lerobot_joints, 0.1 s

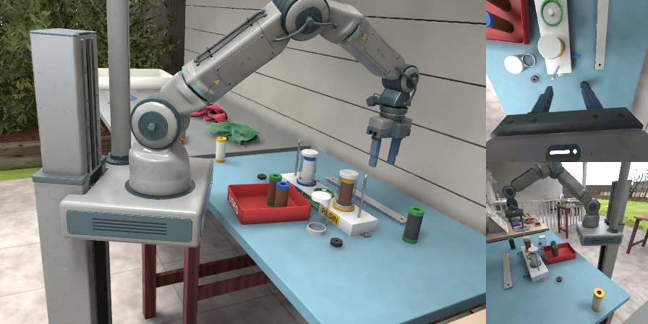R joints 6 43 32 82 -24 62 -87, 629 142 210, -1 0 -100, 89 46 -1, 56. Torso joints 545. Base. Camera 240 -913 557, 1 94 -34, 100 1 7
{"j1.pos": 6.1, "j2.pos": 43.4, "j3.pos": 32.1, "j4.pos": 82.1, "j5.pos": -23.9, "j6.pos": 62.1, "j7.pos": -87.2, "grip.pos": 50, "t1.pos": 544.9, "forward.pos": 0.0, "left.pos": 0.0, "turn_left.pos": 0.0}

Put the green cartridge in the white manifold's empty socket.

{"j1.pos": 5.7, "j2.pos": 50.7, "j3.pos": 30.7, "j4.pos": 69.6, "j5.pos": -25.2, "j6.pos": 66.6, "j7.pos": -91.8, "grip.pos": 50, "t1.pos": 544.8, "forward.pos": 0.0, "left.pos": 0.0, "turn_left.pos": 0.0}
